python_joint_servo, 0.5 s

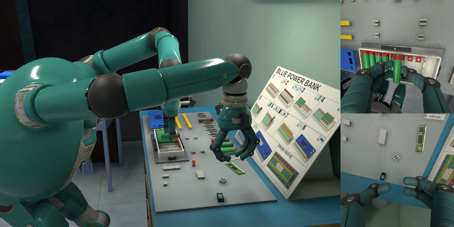R joints 122 68 -83 73 102 -94 2, 615 -293 100, 2 -2 -100, 87 49 1, 22, tips 0 -21 130, 12 19 131, -12 19 131. L joints 140 28 -94 87 -64 91 5, 433 -41 68, -4 25 -97, 19 -95 -25, 13, tips 0 15 145, 12 -15 147, -12 -15 146. Torso joints 373. Base. Camera 512 -1047 481, -7 94 -32, 100 7 -2
right.servo_j([2.133, 1.193, -1.450, 1.269, 1.781, -1.637, 0.035])
right.gripper.move(0.022)
right.move_thumb(0.000, -0.021, 0.130)
right.move_index(0.012, 0.019, 0.131)
right.move_middle(-0.012, 0.019, 0.131)
left.servo_j([2.448, 0.483, -1.646, 1.523, -1.116, 1.583, 0.088])
left.gripper.move(0.013)
left.move_thumb(0.000, 0.015, 0.145)
left.move_index(0.012, -0.015, 0.147)
left.move_middle(-0.012, -0.015, 0.146)
torso.move(0.373)
base.move(0.000, 0.000, 0.000)

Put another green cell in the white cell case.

right.servo_j([2.133, 1.193, -1.449, 1.270, 1.781, -1.636, 0.035])
right.gripper.move(0.023)
right.move_thumb(0.000, -0.020, 0.130)
right.move_index(0.012, 0.020, 0.131)
right.move_middle(-0.012, 0.020, 0.131)
left.servo_j([2.421, 0.445, -1.661, 1.515, -1.124, 1.573, 0.107])
left.gripper.move(0.000)
left.move_thumb(0.000, 0.006, 0.142)
left.move_index(0.012, -0.006, 0.144)
left.move_middle(-0.012, -0.007, 0.144)
